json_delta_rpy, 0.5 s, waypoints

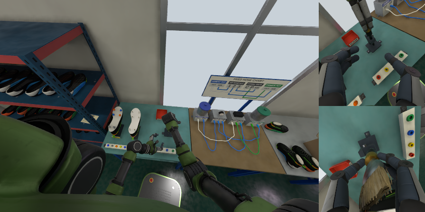R 547 52 178, -1 -1 -100, -99 11 1, 25, tips 0 -22 145, 12 21 147, -12 20 146. L 390 103 211, 77 -28 -57, -52 -79 -32, 59, tips 0 39 146, 12 -37 146, -12 -37 146. Base. Camera 106 21 1023, 59 17 -79, 27 -96 0

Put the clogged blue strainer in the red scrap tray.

{"right": {"position": {"x": -0.9, "y": -0.4, "z": 5.2}, "rotation": {"roll": 0.5, "pitch": -0.9, "yaw": 30.1}, "grip": 0.09, "thumb": {"thumb_x": 0.0, "thumb_y": 15.6, "thumb_z": -5.5}, "index": {"index_x": 0.0, "index_y": -13.3, "index_z": -4.5}, "middle": {"middle_x": 0.0, "middle_y": -10.4, "middle_z": -3.2}}, "left": {"position": {"x": -0.6, "y": -0.1, "z": 0.3}, "grip": 0.48, "thumb": {"thumb_x": 0.0, "thumb_y": 0.5, "thumb_z": -0.8}, "index": {"index_x": 0.0, "index_y": -0.4, "index_z": -0.4}, "middle": {"middle_x": 0.0, "middle_y": -0.4, "middle_z": -0.4}}, "base": {"forward": 0.1, "left": 0.0, "turn_left": 0.0}}
